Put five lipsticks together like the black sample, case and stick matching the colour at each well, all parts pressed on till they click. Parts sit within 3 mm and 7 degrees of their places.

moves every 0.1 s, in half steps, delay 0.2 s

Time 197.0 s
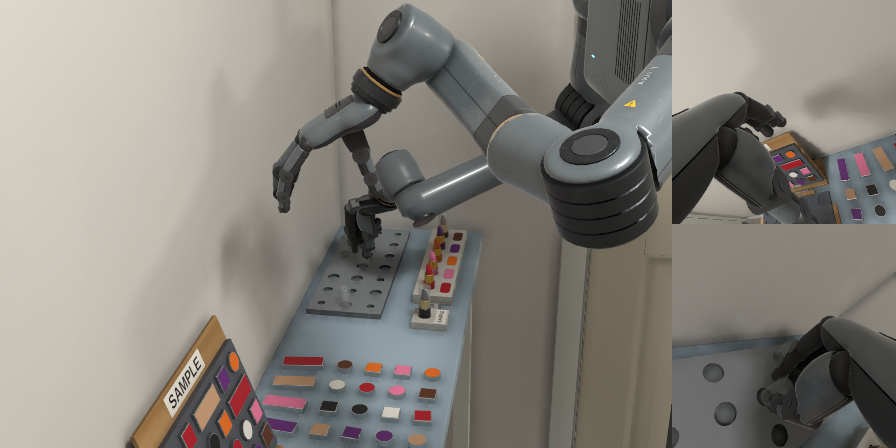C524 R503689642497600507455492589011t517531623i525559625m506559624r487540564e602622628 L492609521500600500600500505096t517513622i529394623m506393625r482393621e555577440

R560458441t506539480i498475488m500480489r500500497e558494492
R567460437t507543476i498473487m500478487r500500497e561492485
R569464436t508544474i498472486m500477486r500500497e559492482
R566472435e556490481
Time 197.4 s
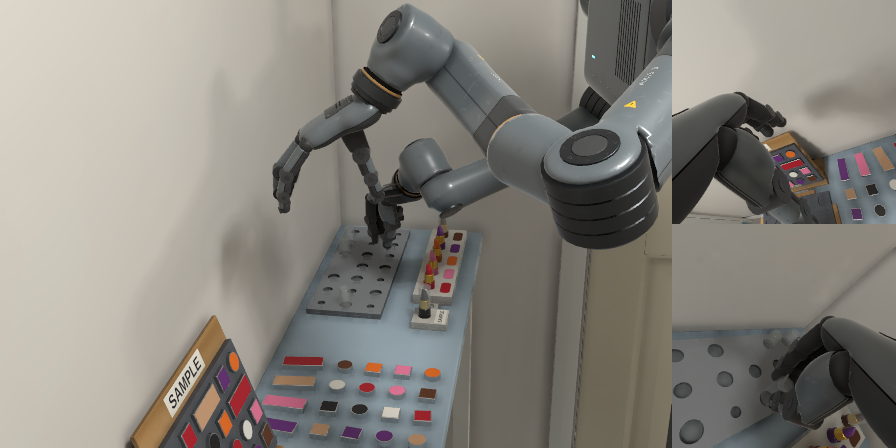C524 R512681633496600508455492589010t516532623i525559625m506559624r487540561e613621627 L492609521500600500600500505096t517513622i529394623m506393625r482393621e555578440

R563482437r500501498e551488479
R552496451e538490482
R536508467e525494487
R518508483500500500500t508542477i498473487m500478487r500501499e510498494
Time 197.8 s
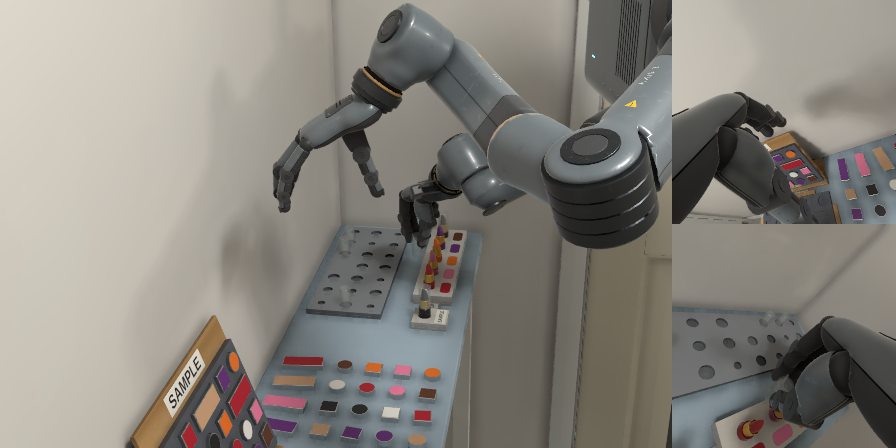C524 R529675618496600508455491589010t516533622i525559625m506559624r487541558e625619623 L492609521500600500600500505096t517513622i529394623m506393625r482393621e555577440

R506504494t507536482i498477489m500481490
Rt506532486i498479491m500483492r500501499
Rr500501499
R500504500m500483491
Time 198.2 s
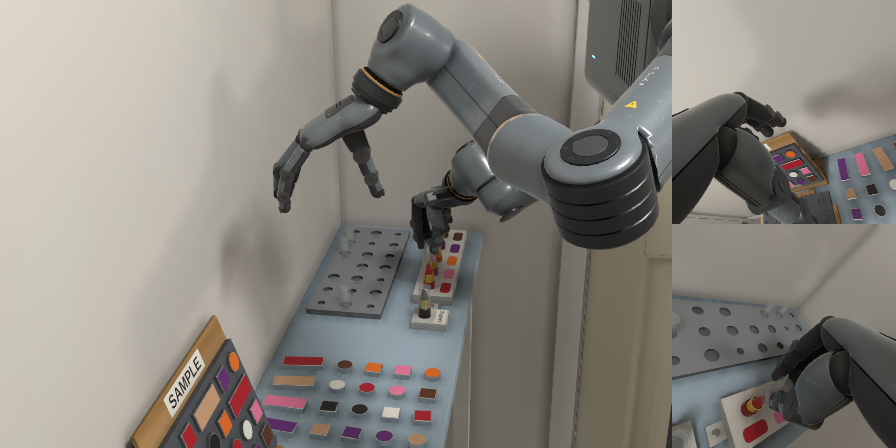C524 R532676615496600508455491589010t516532623i525559625m506559624r487542557e629618622 L492609521500600500600500505096t517513622i529394623m506393625r482393621e555578440

R500520500
R497538499
R498538501
R498530501
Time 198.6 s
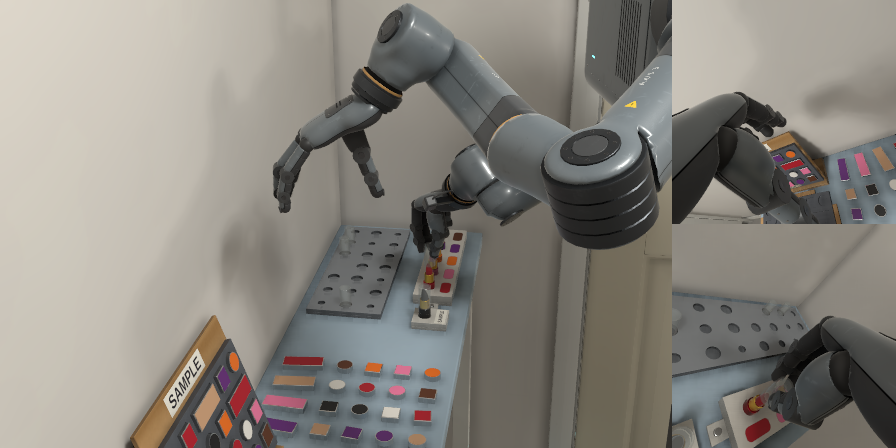C524 R532679615496600508455491589011t516532623i525559625m506559624r486543556e628618622 L492609521500600500600500505096t517513622i529394623m506393625r482393621e555578440

R500524500
R500524500
R501522502
R502518503
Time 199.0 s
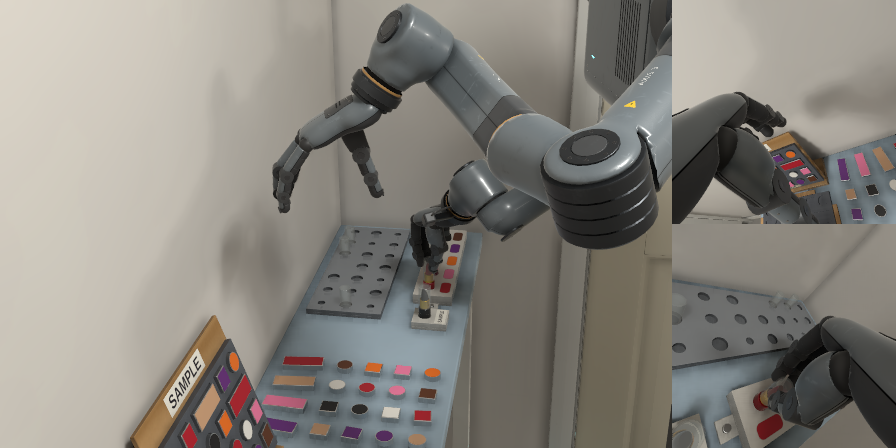C524 R532685615496600508455491589011t516532623i525559625m506559624r486543556e627619621 L492609521500600500600500505096t517513622i529394623m506393625r482393621e555578440

R505522504t507537481i498477489m500482490
R504526502t508541478i498474488m500480489
R502530503t508545474i498473487m500477487
R502532503
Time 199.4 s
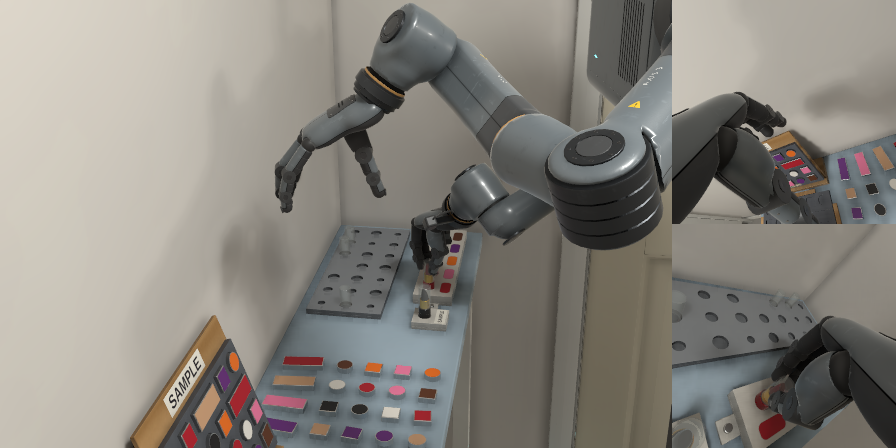C524 R532686616495600508455491589010t516532623i525559625m506559624r486543556e627619621 L493608520499600500600501505096t517513622i529394623m506393625r482393621e555577440

hold
hold
hold
R501512502e496500505
R499496503
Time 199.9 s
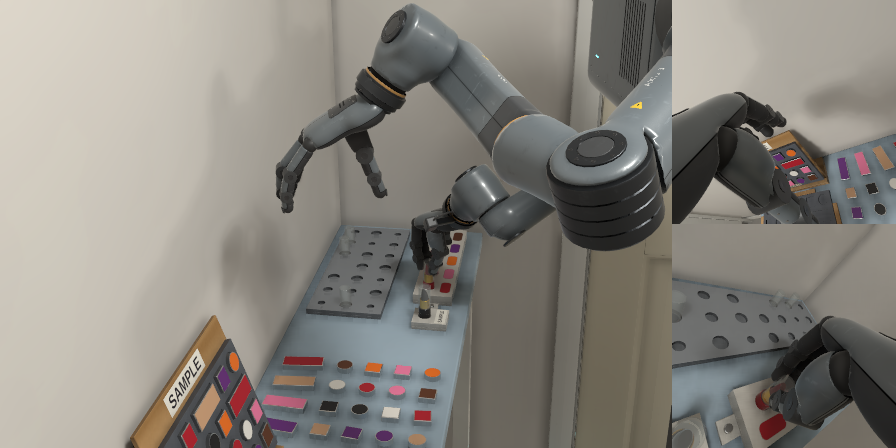C524 R532687616494599508455490589010t516533622i525559625m506559624r486543556e626619621 L493609520499600500600501505096t517513622i529394623m506393625r482393621e555578440

R498490504
R499486503
R502486499t507540479i498476489m500480489
Rt506534484i498480491m500483491
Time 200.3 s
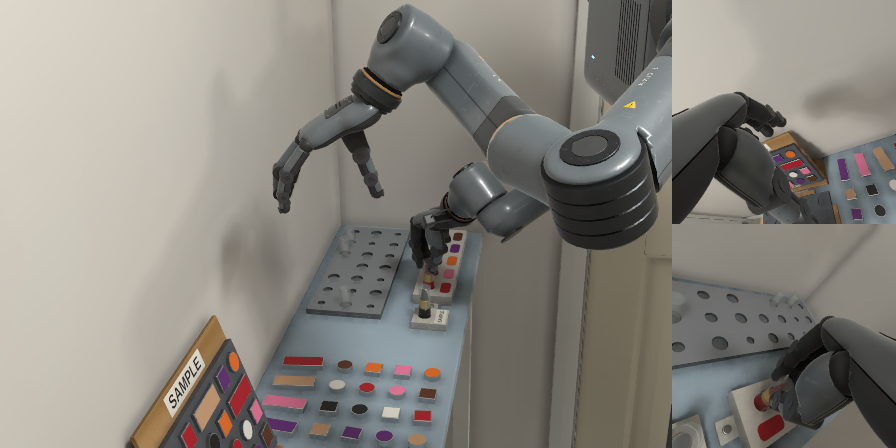C524 R531686616496600507455492589010t516533622i525559625m506559624r486543556e627619622 L492609521500600500600500505096t517513622i529394623m506393625r482393621e555578440

Rt506533485
hold
hold
R501502502500502500500
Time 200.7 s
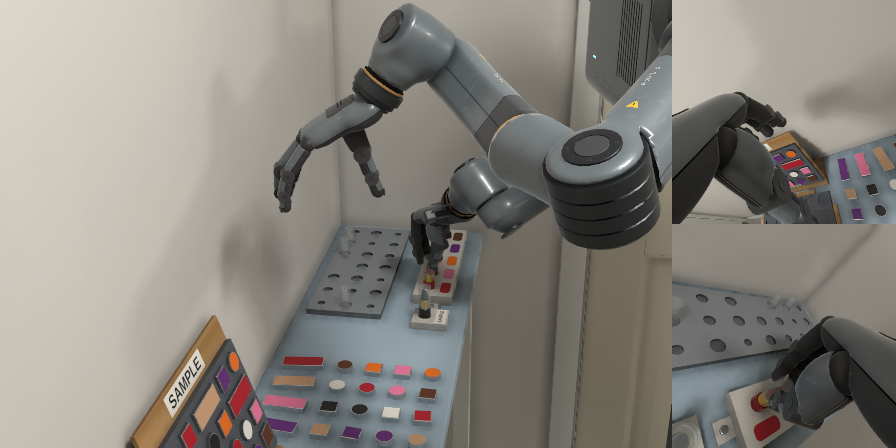C524 R532684616496600508455491589010t516532623i525559625m506559624r486543556e627619622 L492608520499600500600501505096t517513622i529394623m506393625r482393621e555577440

R500492500
R500476500
R500464500
R500462500
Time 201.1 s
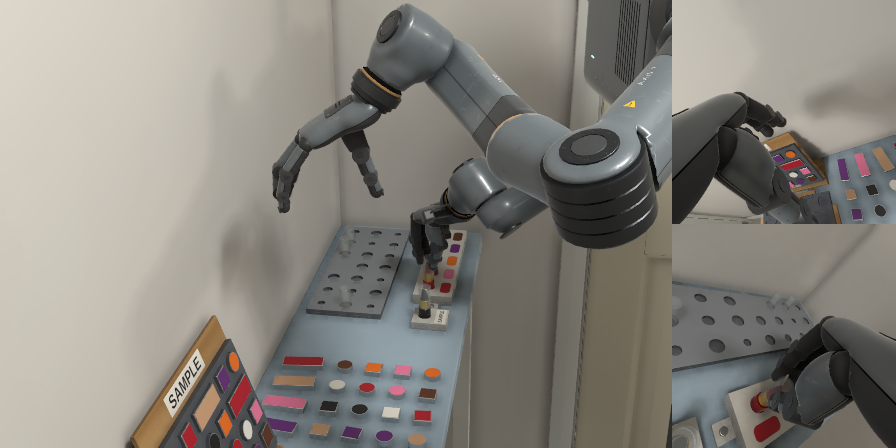C524 R532683616496600508456491589011t516532623i525559625m506559624r486543556e627619621 L492609521500600500600500505096t517513622i529394623m506393625r482393621e555577440

R503466512
R510476536e517484525
R518490554
R518506559
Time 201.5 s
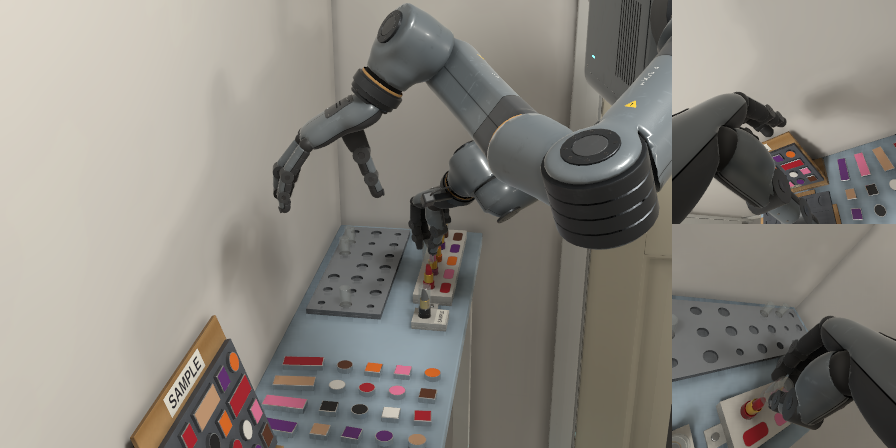C524 R532676617496600508456491589011t516532623i525559625m506559624r486543556e629618622 L492609521500600500600500505096t517513622i529394623m506393625r482393621e555577440

R515512545
R506508522
hold
hold
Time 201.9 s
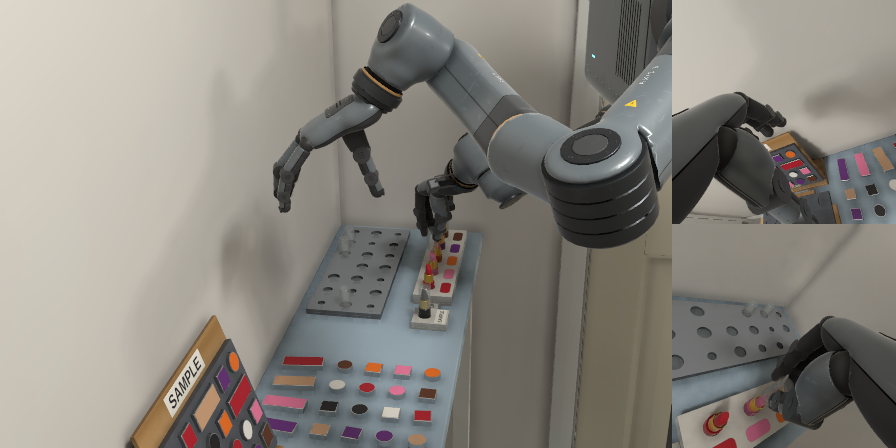C524 R535675627496600508456492589011t516532623i525559625m506559624r486543556e633613627 L492609521500600500600500505096t517513622i529394623m506393625r482393621e555577440

hold
hold
R500520500
R500538500
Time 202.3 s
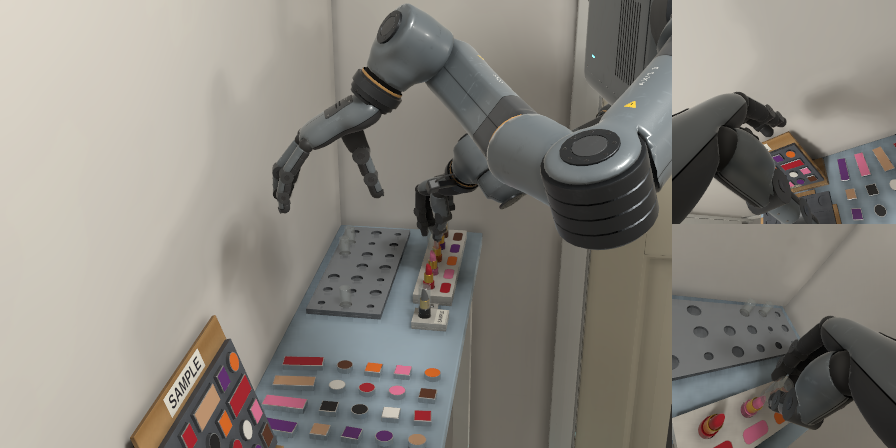C524 R535676629496600508456491589011t516532623i525559625m506559624r486543556e633613628 L492609520500600500600500505096t517513622i529394623m506393625r482393621e555577440

R499538498
R499528498500498500500
R500524500
R501524502
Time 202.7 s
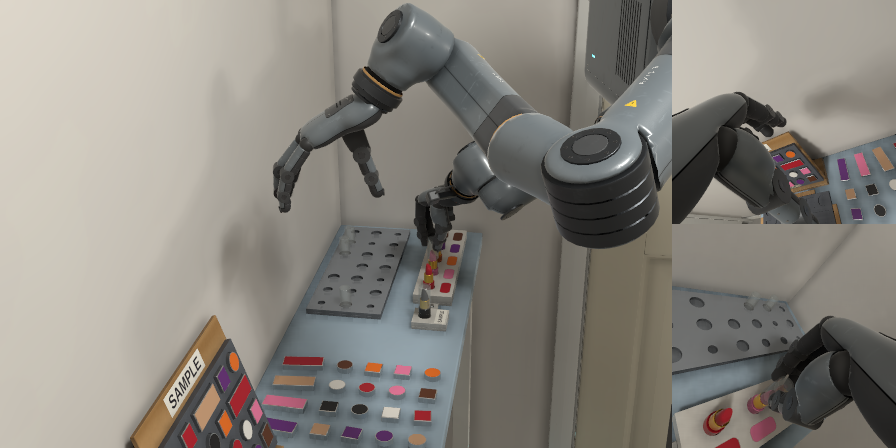C524 R535682629496600508456491589011t516532623i525559625m506559624r486543556e632614627 L492609521500600500600500505096t517513622i529394623m506393625r482393621e555577440

R503522501
R503518501e494502506
R503524501t505538481i498478490m500482490
R502526503t506542477i498476489m500480489
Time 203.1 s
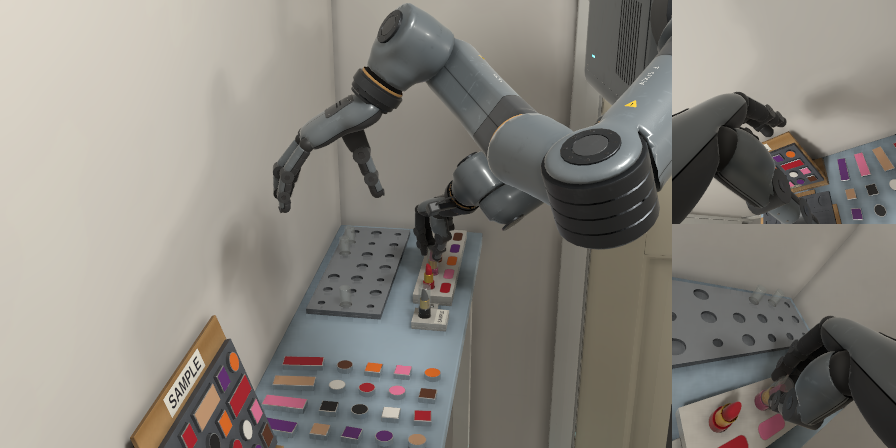C524 R535686629496600508455491589010t516532623i525559625m506559624r486543556e631615626 L492609521500600500600500505096t517513622i529394623m506393625r482393621e555577440

R504528502t508545474i498473487m500477487
R504530502
hold
R504530502
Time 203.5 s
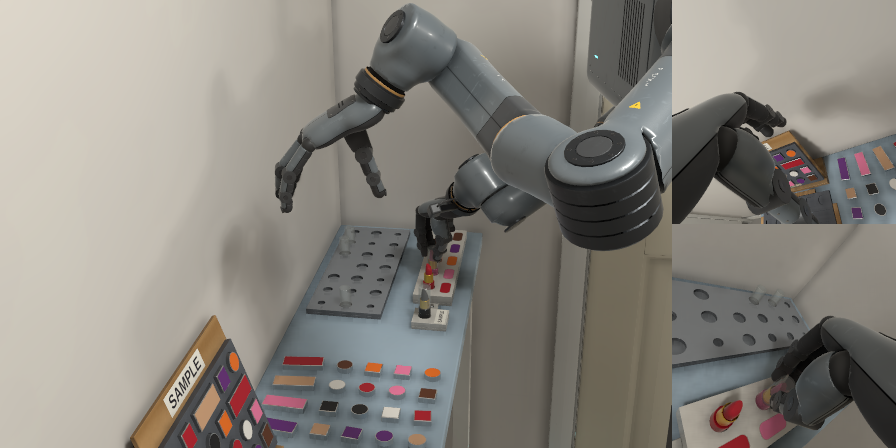C524 R535687629495600508455490589010t515533622i525559625m506559624r486543556e631615627 L493608520499600500600501505096t517513622i529394623m506393625r482393621e555578440

hold
hold
R502512503
R499496503
R499490503
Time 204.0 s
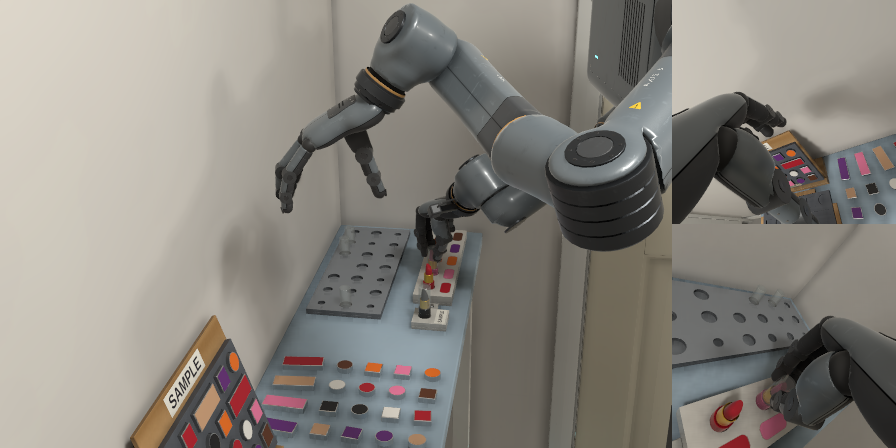C524 R535687629495599509455490589010t515533622i525559625m506559624r486543556e631615627 L493609520499600500600501505096t517513622i529394623m506393625r482393621e555578440

R498484501
Rt508539479i498477489m500479488
Rt508533484i498480491m500482490
Rt508533485i498481492m500483491
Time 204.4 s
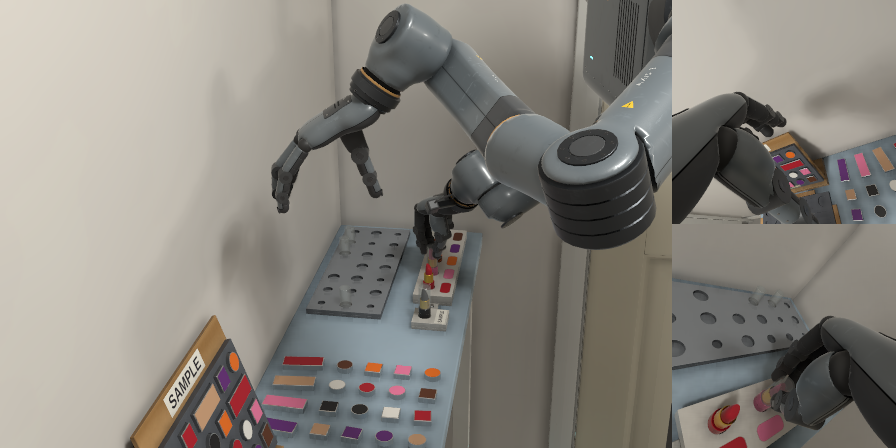C524 R534685629496600507455492589010t514533622i525559625m506559625r486543556e631615627 L491609521500600500600500505096t517513622i529394623m506393625r482393621e555578440

hold
hold
hold
R501506502491500496500t504519493i499489496m500490495
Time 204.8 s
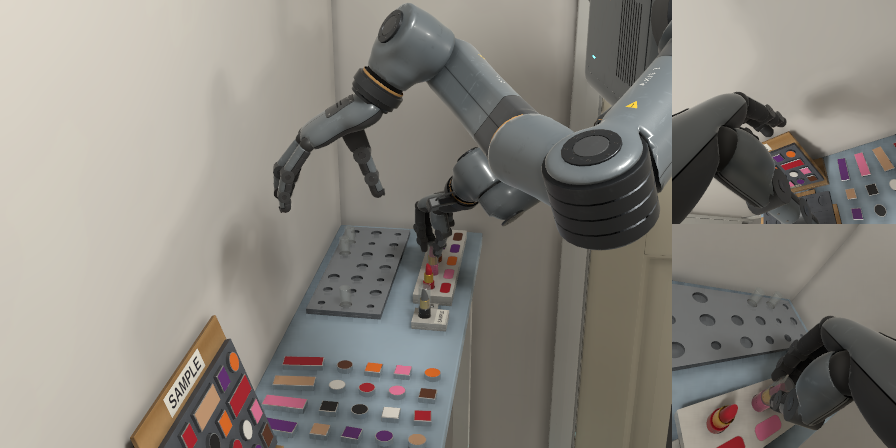C524 R535684629496600508455491589010t515532622i525559625m506560625r486543556e631615627 L492609520500600500600500505096t517513622i529394623m506393625r482393621e555578440

R501512502484500493500t500502500i500499500m500499500
R498510501488500495500t500499500i500501500m500501500
R498506501496500498500t500499500i500502500m500501500
Rt500499499m500502499
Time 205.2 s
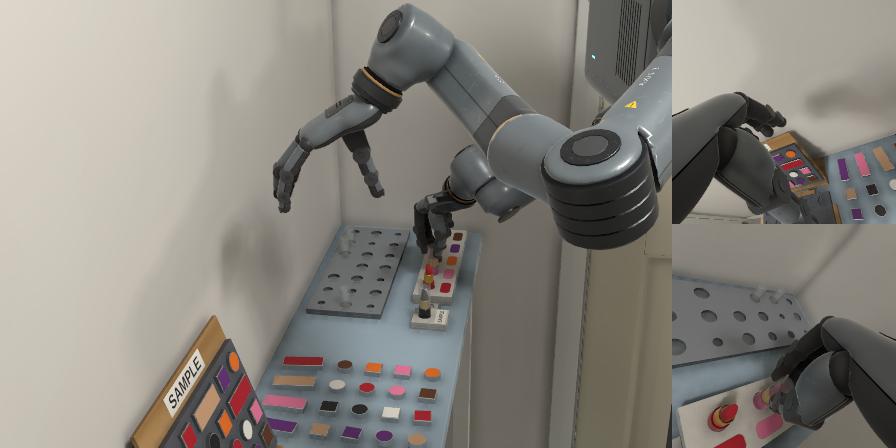C524 R535685629499600502455498589012t515531623i525560625m506560625r486543556e631615627 L492609520500600500600500505096t517513622i529394623m506393625r482393621e555578440

Ri500503500m500503500
Rt501494500i501509500m500508500r500499503
R500496500i501508499r500499505
R500468500t501497501i500504500m500504500r500500506
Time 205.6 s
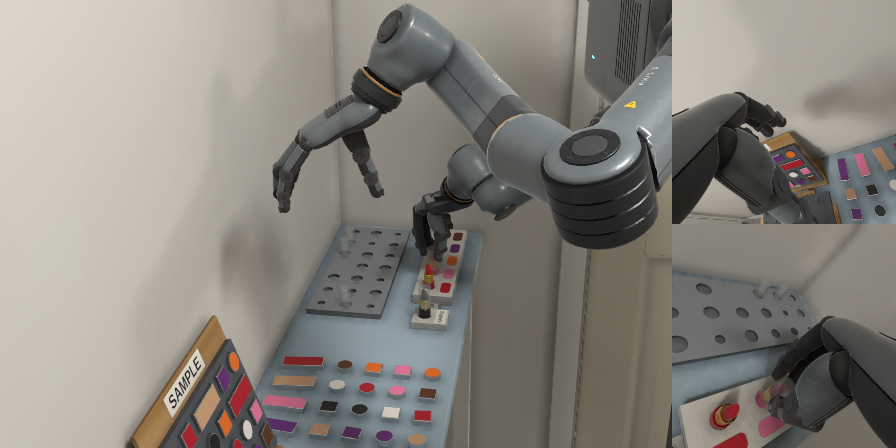C524 R535686629500600500455500589017t515529623i525562625m506563624r486543556e631615627 L492609521500600500600500505096t517513622i529394623m506393625r482393621e555578440

R497440499t501500501r500499506e508492509
R480444489i500499500r500499505e487504505
R455466475r500499504e459522494
R428490461r500499502e430536483
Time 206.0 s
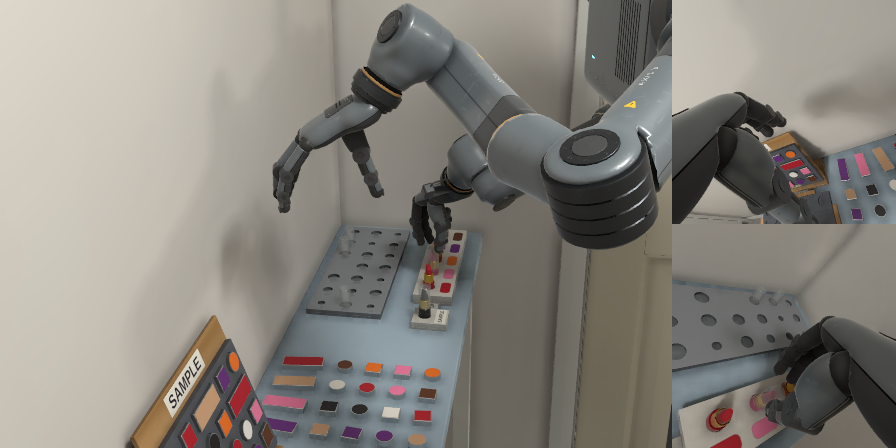C524 R534680629500600500455500589028t516524623i526569625m506569625r487542563e632614628 L492609521500600500600500505096t517513622i529394623m506393625r482393621e555578440

R412508452e411540476
R405520449e403538469
R405526449e402530467
R405528449e401522466
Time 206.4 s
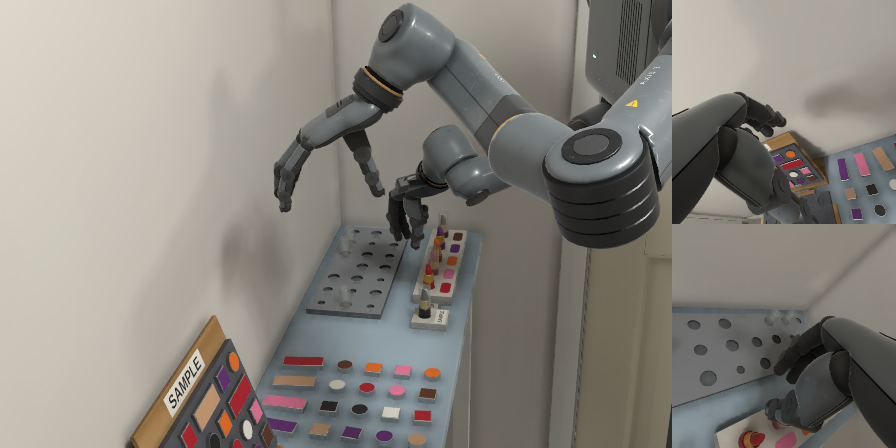C524 R521676621500600500455500589027t516525624i525568625m506569625r487540566e618620625 L492609521499600500600501505096t517513622i529394623m506393625r482393621e555577440

R410528451e405514465
R428524461e424506470
R450518474e448500479
R475510485
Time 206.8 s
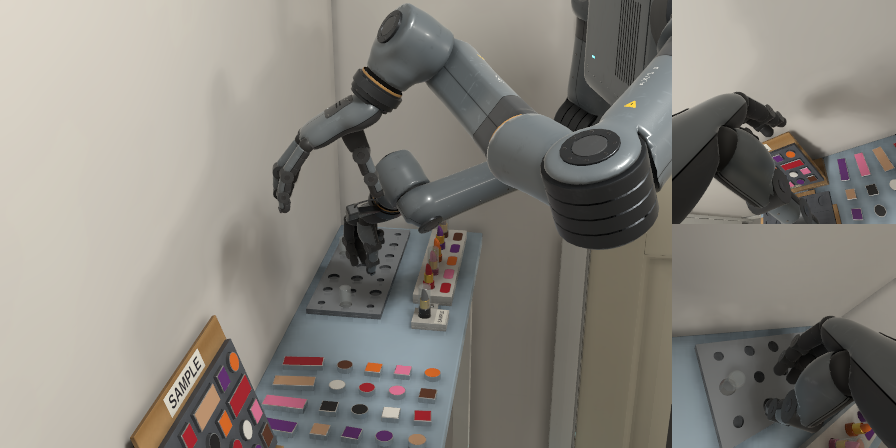C524 R501682610501600500455500589027t516525624i525568625m506569625r487540566e597626617 L492609521500600500600500505096t517513622i529394623m506393625r482393621e555578440

hold
hold
hold
R499516503
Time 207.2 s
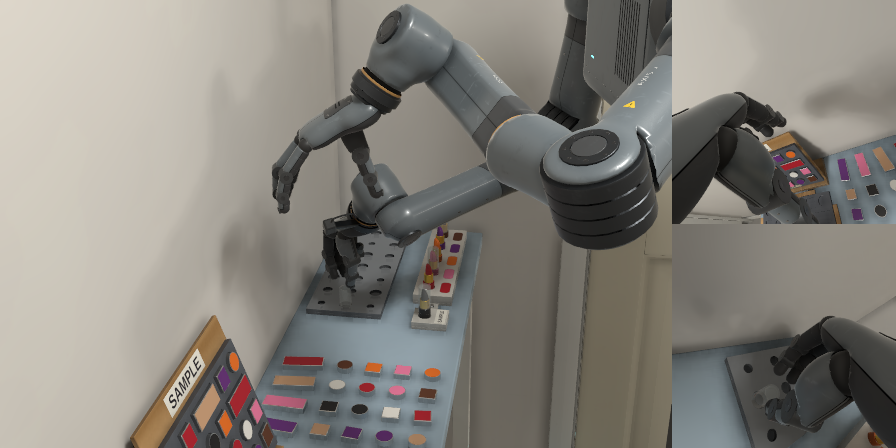C524 R494685606500600500455500589027t516525624i525568625m506569625r487540566e590626613 L492609520500600500600500505096t517513622i529394623m506393625r482393621e555577440

R499530503
R500534500
R500528500t500503500i500497500m500497500
R500518500t500506500i500495500m500495500
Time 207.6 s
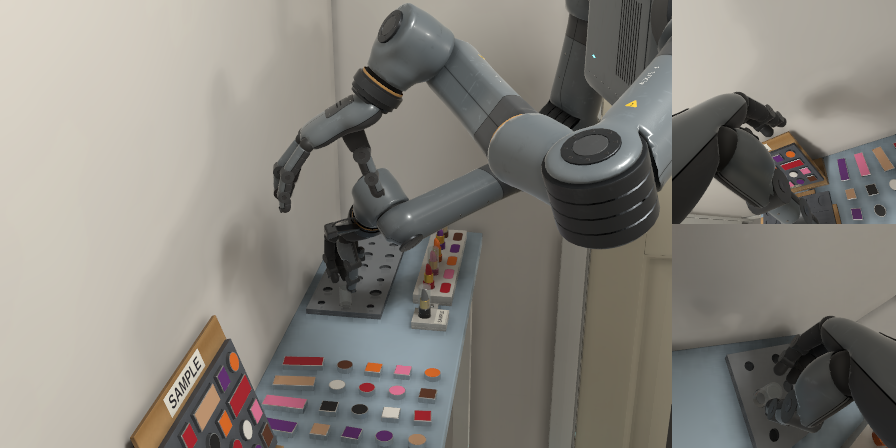C524 R494688606500600500455500589027t516525624i525568625m506569625r487540566e589626613 L492609521500600500600500505096t517513622i529394623m506393625r482393621e555577440

R500508500i500495500m500495500
Rt500505500i499494500m500495500
Rt500505500i499495500m500495500
Rt501500500i500499500m500495500
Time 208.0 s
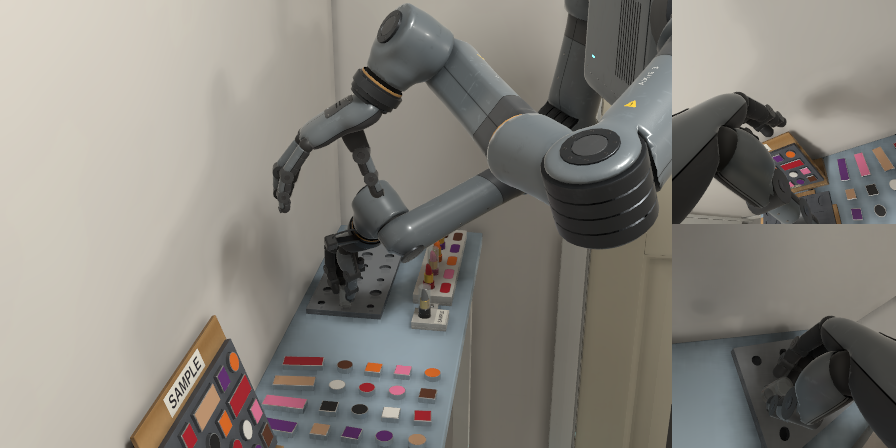C524 R494692606500600500455500589018t516530624i525564625m506565625r487540566e589626612 L492609521500600500600500505096t517513622i529394623m506393625r482393621e555577440

Rt501504499i500497499m500498499
Rt502515495i499492497m500495497r500500499
R502490499508500505500t503528489i499486495m500490494r500500497
R506478499516500507500t504536483i498481492m500484492
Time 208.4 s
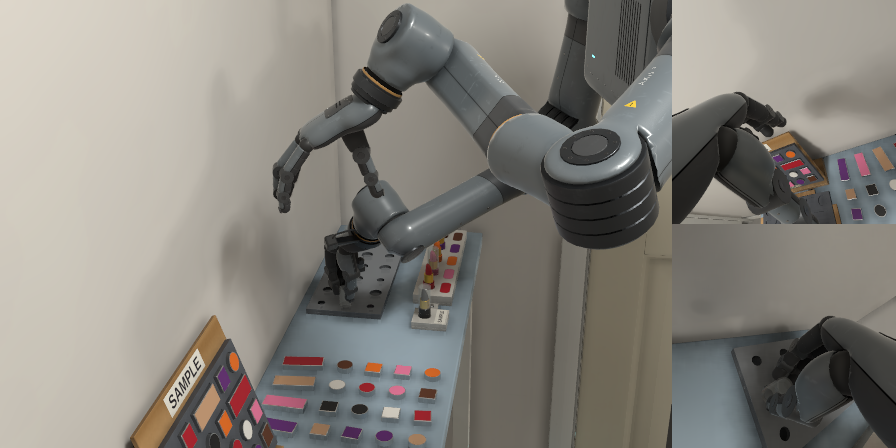C524 R494692606500600500455500589015t517530624i525562625m506561625r487540566e589626612 L492609521500600500600500505096t517513622i529394623m506393625r482393621e555577440

R523468503513500506500r500500497
R542462508i498480492r500500497
R566458514t506536482i498479491m500483491r500500497
R581456519t507540479i498477490m500480490r500500497e579492528
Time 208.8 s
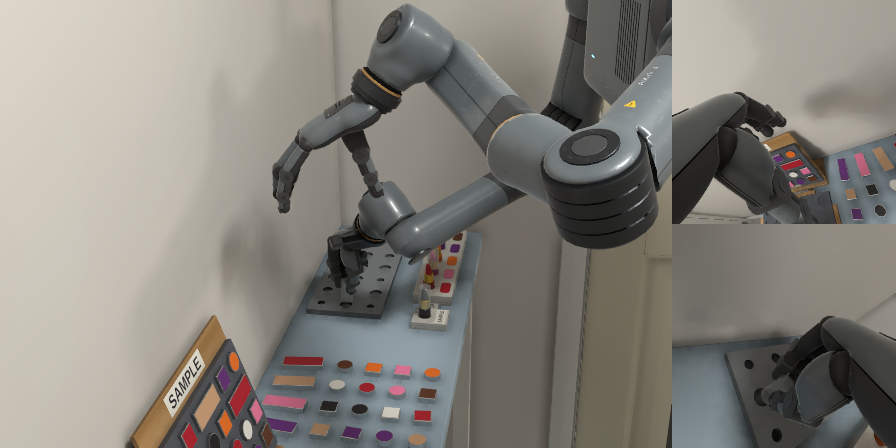C524 R495689606497600507455492589011t516533623i525561625m506561624r487540564e591626613 L492609521500600500600500505096t517513622i529394623m506393625r482393621e555577440

R588460520t508543475i498474488m500478488r500500497e583486530
R590464519t508545473i498473487m500477487e585482526
R587472518r500501498e585476522
R585480517e579472520
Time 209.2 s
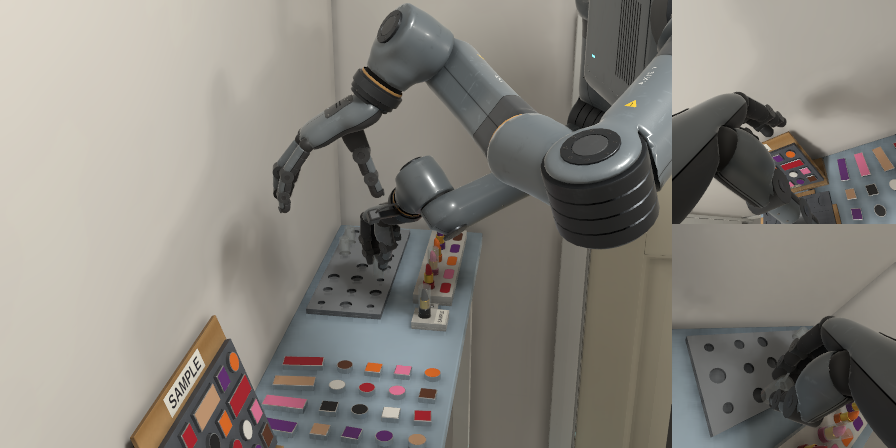C524 R512679610495600508455491589010t516534623i525561625m506561624r487540559e608624619 L492609521500600500600500505096t517513622i529394623m506393625r482393621e555577440

R568496513e562474515
R547508509r500501499e540482509
R524508505t510542475i498475488m500478487e519490505
Rt509537481i498479491m500481490r500501499
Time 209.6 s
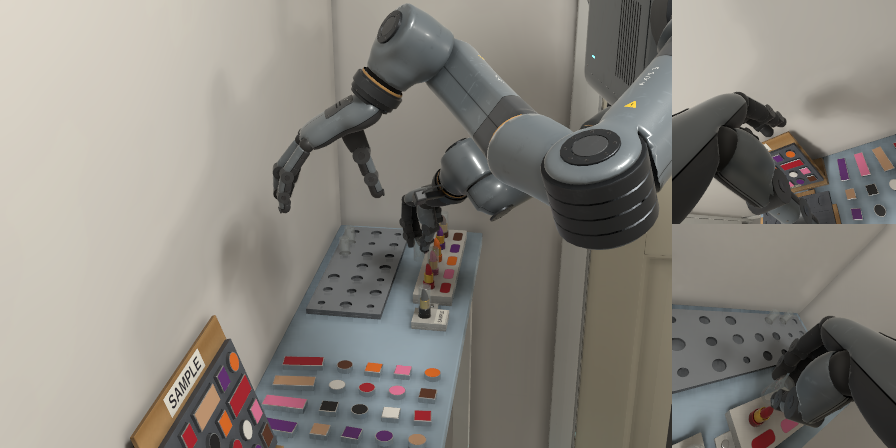C524 R529675614496600508455491589010t514534623i525560625m506561624r487541557e625619624 L492609521500600500600500505096t517513622i529394623m506393625r482393621e555578440

Rt508533484i498481492m500483491r500501499
hold
hold
hold
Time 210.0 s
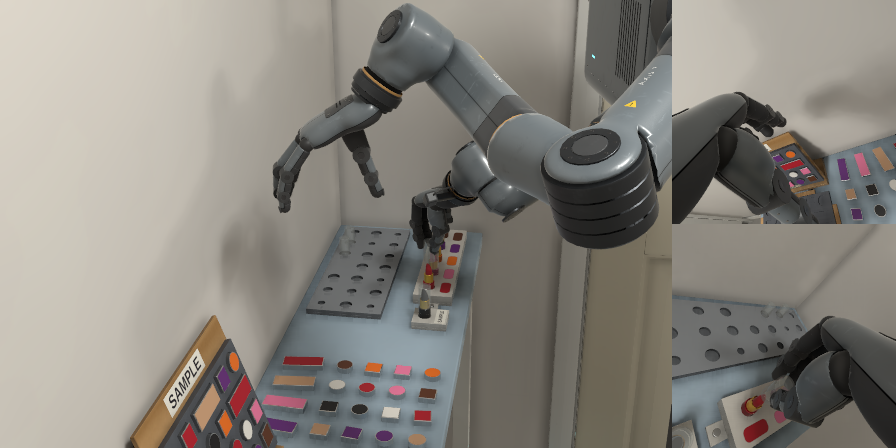C524 R532676615496600508455491589010t515534623i525561625m506561624r486542556e627617625 L492609521500600500600500505096t517513622i529394623m506393625r482393621e555577440

R501520502
R500538500
R499538498
R499530498
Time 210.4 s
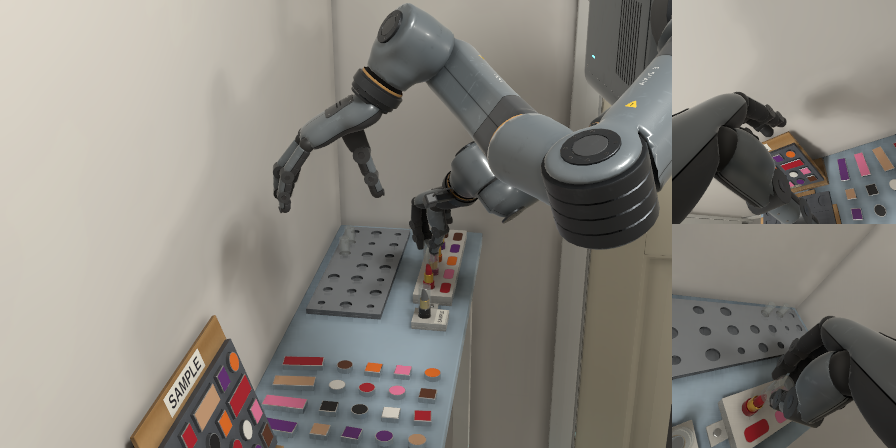C524 R532677615496600508455491589010t515534623i525561625m506561624r486543556e627618625 L492609521500600500600500505096t517513622i529394623m506393625r482393621e555577440

R500526500
R501524502
R501520502
R501518502
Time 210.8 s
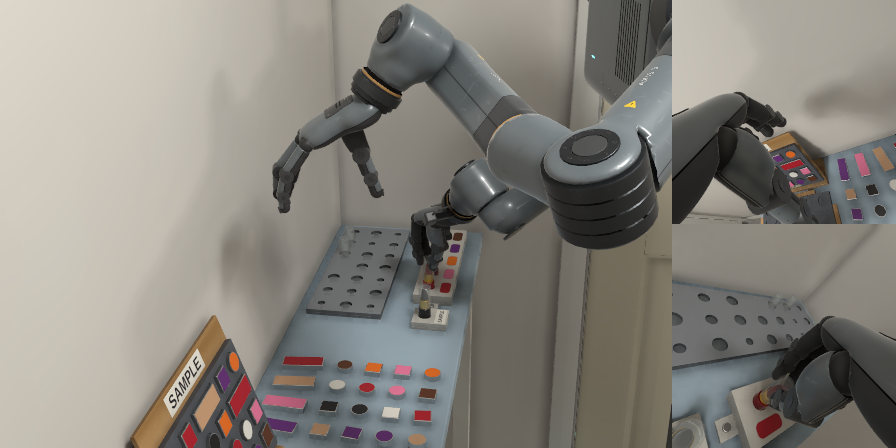C524 R532685615496600508455491589010t515534623i525561625m506561624r486543556e626618624 L492609521500600500600500505096t517513622i529394623m506393625r482393621e555577440

R501520502499502498500t508537481i498478490m500481490
R501524502t509541478i498475489m500479489
R502528503t509545473i498474488m500477488
R502530503
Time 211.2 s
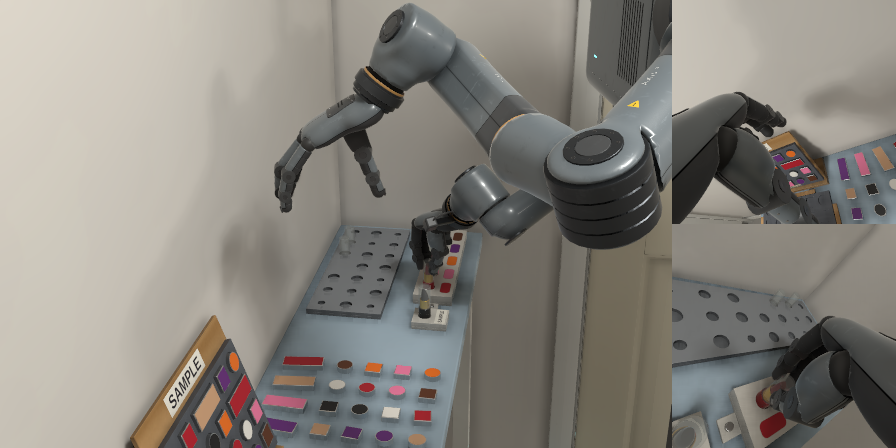C524 R532687615495600508456491589010t515534623i525561625m506561624r486543556e625619623 L493608520499600500600501505096t517513622i529394623m506393625r482393621e555577440

Rt509544473
hold
hold
R501510502
R499494503e501496509
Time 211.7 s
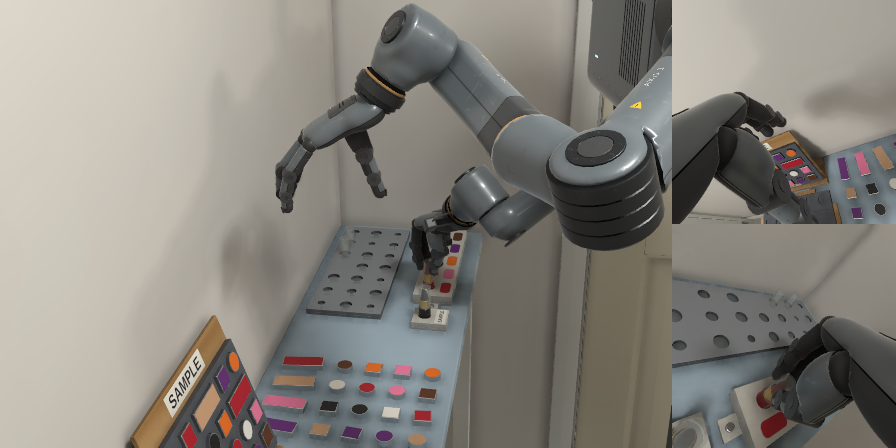C524 R532687615495600508456490589010t514535622i525561625m506561624r486543556e625619623 L493609520499600500600501505096t517513622i529394623m506393625r482393621e555578440

R498488504
R499484503
R502488499t511539479i498477490m500478488
R503494498t510533484i498481492m500481490
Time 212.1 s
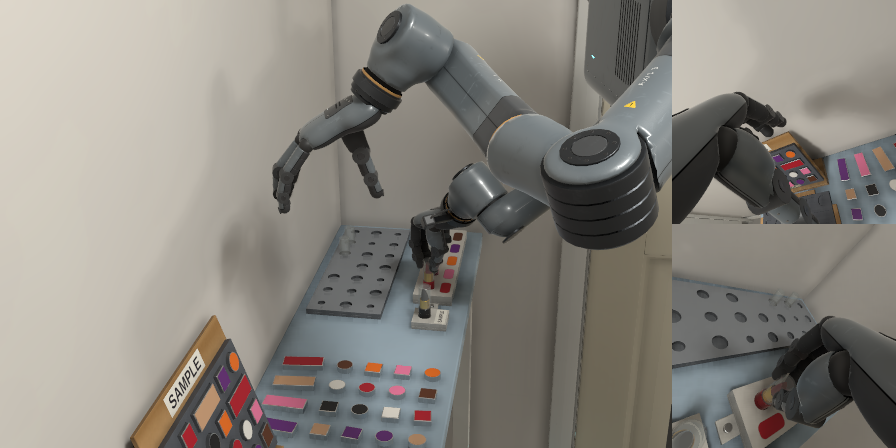C524 R532686616496600508456492589009t512535622i525561625m506562625r486543556e625618624 L492609521500600500600500505096t517513622i529394623m506393625r482393621e555578440

Rt509532485m500482491
hold
hold
hold
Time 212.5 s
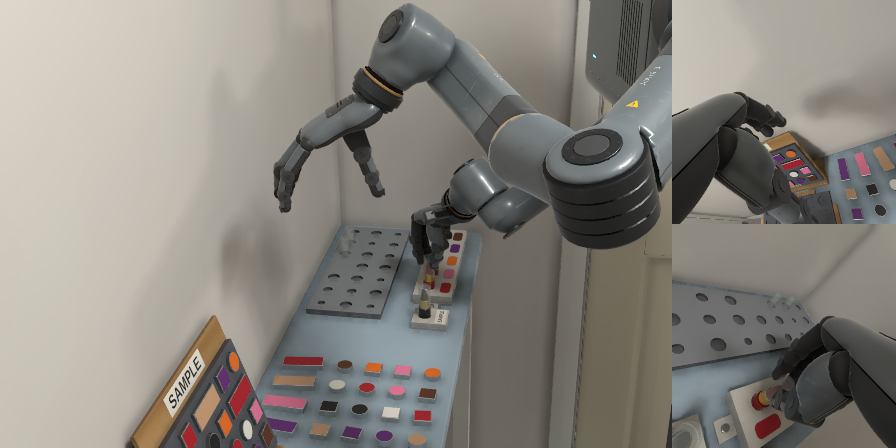C524 R532684615496600508456491589010t514535622i525561625m506562625r486543556e625618624 L492609520499600500600501505096t517513622i529394623m506393625r482393621e555577440

R500482500
R500464500
R500458500
R501460506
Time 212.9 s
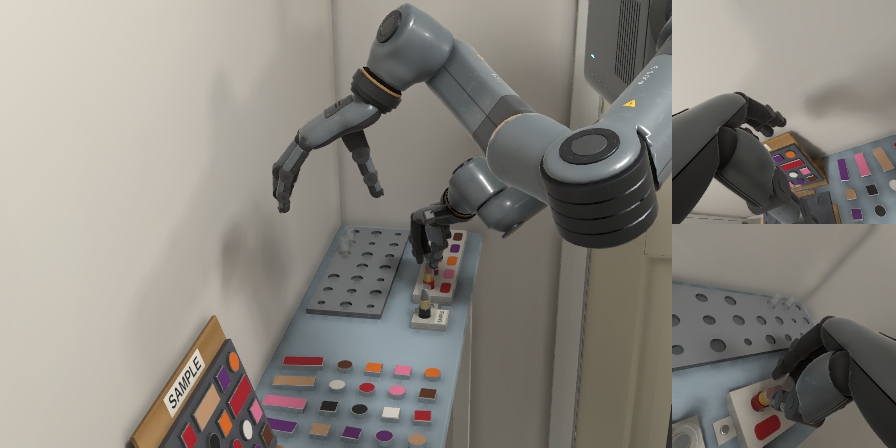C524 R532683616496600508456492589010t514534622i525561625m506562625r486543556e626618624 L492609521500600500600500505096t517513622i529394623m506393625r482393621e555577440

R510468541
R521480578e533468541
R526494596e537460548
R528502595e535460540
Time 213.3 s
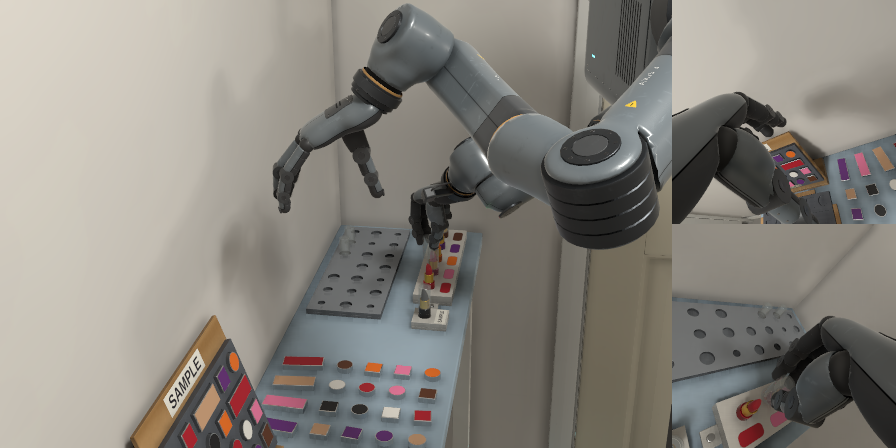C524 R532675617496600507456492589010t514534622i525561625m506562625r486543556e629616626 L492609520500600500600500505096t517513622i529394623m506393625r482393621e555577440

R521512576e526470529
R514516552
R506512526t508533484
hold
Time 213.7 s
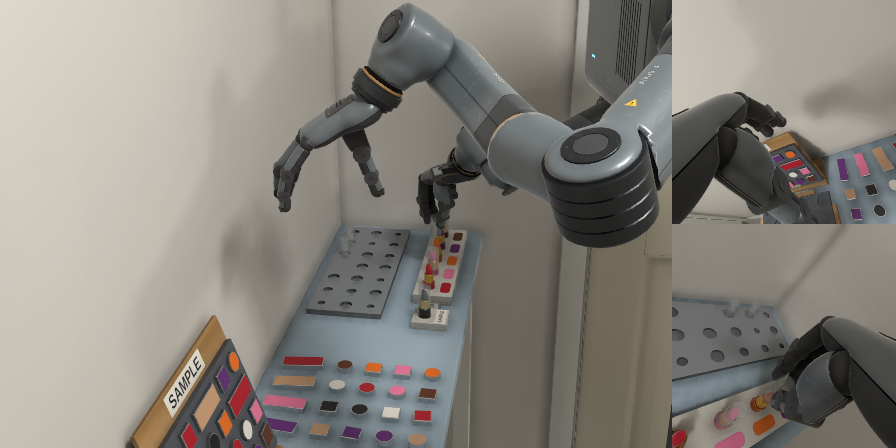C524 R537674638496600507456492589010t514534622i525561625m506562625r486543556e635608635 L492609521500600500600500505096t517513622i529394623m506393625r482393621e555577440

R500500500
hold
hold
hold
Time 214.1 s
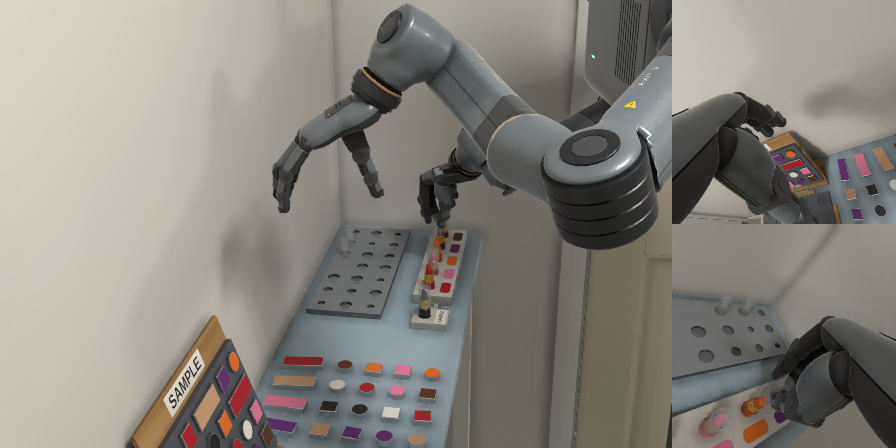C524 R538676642496600508456492589010t514534622i525561625m506562625r486543556e636607636 L492609520500600500600500505096t517513622i529394623m506393625r482393621e555577440

R499500498
hold
hold
hold
